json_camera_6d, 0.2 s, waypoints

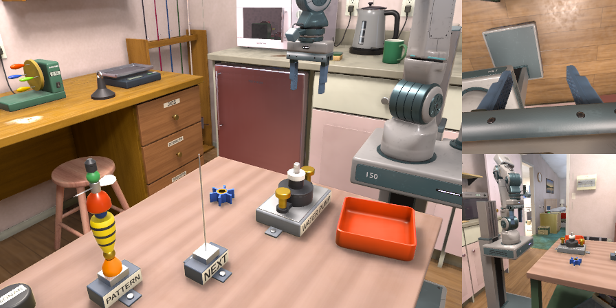R 206 -180 984, 2 91 41, -80 -23 55, 70. Base. Camera 1395, -3 -91 -41
{"arm": {"position": [0.206, -0.180, 0.984], "rotation": [-0.595, 0.343, -0.727, -0.803, -0.228, 0.551], "gripper": 0.070}, "base": [0.000, 0.000, 0.000]}

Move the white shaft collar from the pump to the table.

{"arm": {"position": [0.186, -0.154, 0.887], "rotation": [-0.781, 0.266, -0.565, -0.624, -0.309, 0.718], "gripper": 0.070}, "base": [0.000, 0.000, 0.000]}
